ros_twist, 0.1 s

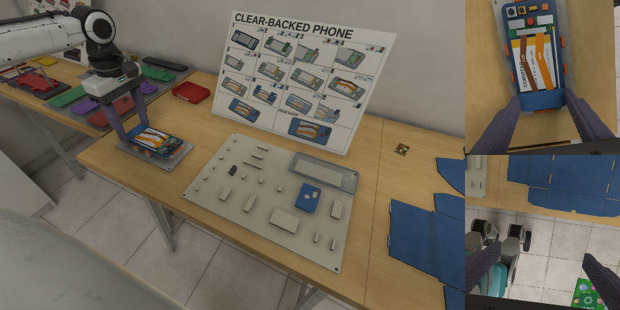R 277 -306 1199, 0 0 -100, 0 -100 0, 128. L 442 505 891, 0 0 -100, -100 0 0, 69. Base. Head 28 46. Camera 139 36 1288, 62 33 -72, 47 -88 0

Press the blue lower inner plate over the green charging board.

right_twist: {linear: {x: 0.000, y: 0.000, z: 0.000}, angular: {x: 0.00, y: 0.00, z: 0.00}}
right_gripper: {position: 0.128}
left_twist: {linear: {x: -0.003, y: 0.005, z: 0.050}, angular: {x: 0.00, y: 0.00, z: 0.00}}
left_gripper: {position: 0.059}
cmd_vel: {linear: {x: 0.000, y: 0.000}, angular: {z: 0.00}}
head: {pan: 0.00, tilt: 0.00}
